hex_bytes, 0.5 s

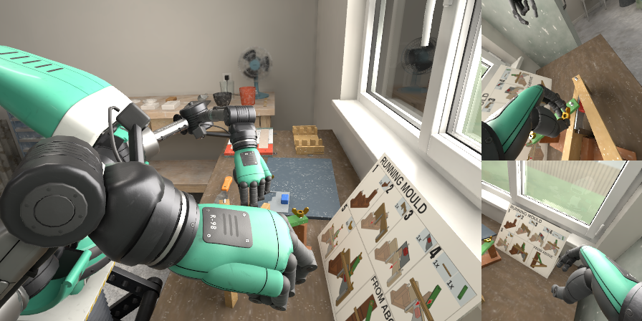R 7 246 250, 11 93 35, 99 -13 3, 36, tips 15 21 124, 24 72 125, 6 72 126, -10 41 66, -22 39 60. L -9 388 609, -2 100 -1, -22 0 98, 9, tips 15 -33 125, 24 -59 126, 6 -56 125, -10 -43 57, -21 -42 52. Base. Camera 1413, -2 40 92, 100 6 0

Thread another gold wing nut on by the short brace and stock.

8008008008008008009FF8008008008008008008008008008008008008008008008B869687D8007E087DFFF7F4804808800800800800800800800800800800800800800800800
